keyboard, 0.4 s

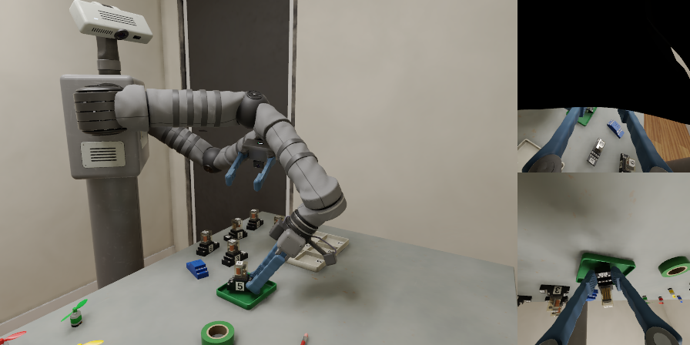R -5 410 713, -56 82 10, -16 1 -99, 29. L -38 205 845, -31 42 -85, -95 -11 29, 60. Camera 444, 0 21 98, 100 0 0

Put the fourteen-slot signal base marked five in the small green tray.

R> f4 z10
